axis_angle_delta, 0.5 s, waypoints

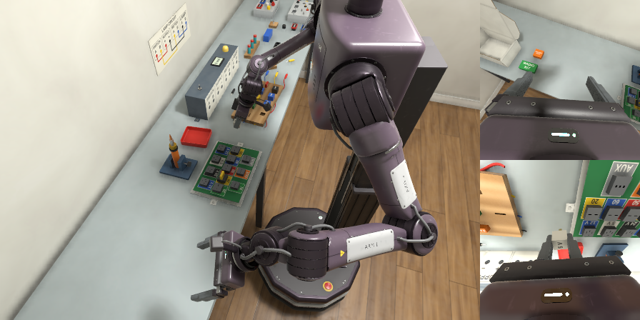R 368 -257 104, 30 -5 -95, 14 99 0, 27. L 397 455 322, 75 2 -66, 4 -100 1, 110. Base. Camera 269 721 1051, 6 -63 -77, -100 -6 -3

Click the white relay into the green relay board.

right position: 3.2 5.3 0.0; rotation: 0.01 0.01 1.00 34.6; gripper: 1.6
left position: 0.0 0.0 0.0; rotation: 0.37 -0.91 -0.18 0.1
base: 0.0 0.0 0.0
